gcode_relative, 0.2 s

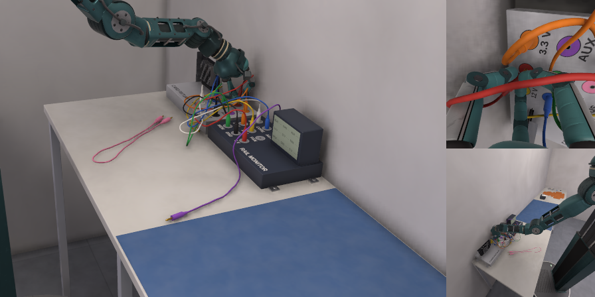R 667 -150 61, 35 -6 -93, -58 77 -27, 4, tips 0 -14 152, 5 3 145, -10 6 151. Base. Camera -589 -1072 677, 71 54 -45, 63 -77 6

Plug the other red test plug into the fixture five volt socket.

G91 G1 X0.0 Y0.0 Z0.0 A0.0 B0.0 C0.0 S0.0
M100 (thumb) 0.0 0.7 -1.0
